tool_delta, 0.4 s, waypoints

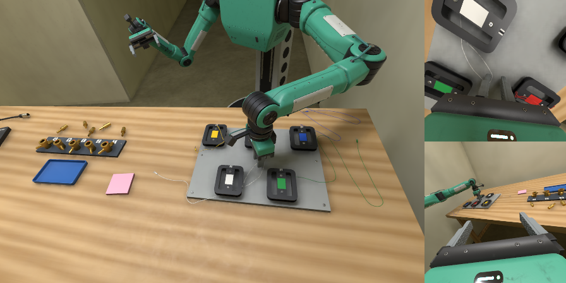R -362 401 980, 36 16 -92, -93 14 -34, 110. L 75 562 415, 0 100 0, -21 0 98, 23. Camera 586, -10 74 67, 99 13 0

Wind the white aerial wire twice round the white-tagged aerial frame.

R500500500500500500500 L504496466501500500500
